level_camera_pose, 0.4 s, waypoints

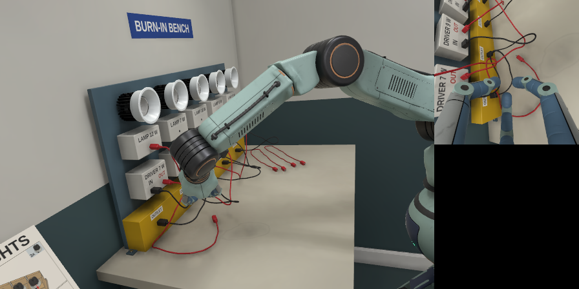R -90 342 778, -9 65 75, 21 75 -63, 23, tips 0 -20 147, 17 10 146, -17 10 146. Base. Camera 1298, -3 27 96, 99 13 0
R478585445491565575521575437023t500500500i500500500m500500500 B500500500

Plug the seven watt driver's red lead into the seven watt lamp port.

R482609443514569571486572432024
